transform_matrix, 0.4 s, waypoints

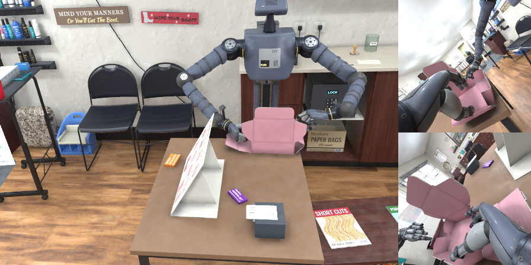R 510 -103 876, 3 100 -7, 98 -4 -19, 67, tips 15 -12 123, 15 96 126, 6 44 74, -10 40 66, -21 39 60. L 509 145 910, 2 -58 -82, 4 82 -58, 49, tips 15 -15 124, 24 -78 125, 7 -78 125, -10 -40 66, -22 -39 60. Base. Camera 2164 -158 1828, -86 -12 -49, -10 99 -6
right matrix: 0.189 0.982 0.028 0.510 0.061 -0.041 0.997 -0.103 0.980 -0.187 -0.068 0.876; gripper: 0.067; thumb: 0.015 -0.012 0.123; index: 0.015 0.096 0.126; middle: 0.006 0.044 0.074; ring: -0.010 0.040 0.066; little: -0.021 0.039 0.060
left matrix: -0.999 0.036 0.020 0.509 0.018 0.815 -0.578 0.145 -0.038 -0.578 -0.815 0.910; gripper: 0.049; thumb: 0.015 -0.015 0.124; index: 0.024 -0.078 0.125; middle: 0.007 -0.078 0.125; ring: -0.010 -0.040 0.066; little: -0.022 -0.039 0.060
base: 0.000 0.000 0.000

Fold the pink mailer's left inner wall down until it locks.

right matrix: 0.200 0.979 0.028 0.511 0.062 -0.041 0.997 -0.103 0.978 -0.198 -0.069 0.873; gripper: 0.068; thumb: 0.015 -0.013 0.123; index: 0.013 0.099 0.125; middle: 0.006 0.044 0.073; little: -0.021 0.039 0.059
left matrix: -0.986 -0.020 0.163 0.466 -0.077 0.931 -0.356 0.124 -0.145 -0.364 -0.920 0.922; gripper: 0.048; ring: -0.010 -0.041 0.067; little: -0.021 -0.039 0.060
